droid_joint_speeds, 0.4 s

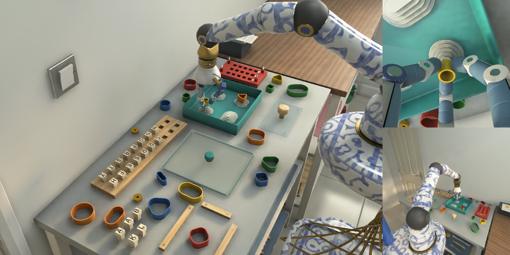R joints -24 53 -27 73 23 60 -36, 626 79 53, 0 -2 -100, 86 50 -1, 16, tips 0 -15 146, 14 8 147, -15 8 146. Torso joints 561. Base. Camera 129 1099 864, 37 -68 -64, -87 -49 2

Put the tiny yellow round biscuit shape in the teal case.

[-0.03, 0.05, -0.04, 0.01, 0.06, -0.04, -0.03, 0.99, 0.000, 0.000, 0.000, 0.000, 0.000, 0.000, 0.000, 0.000, 0.000, -0.003, 0.000, 0.000, 0.000]
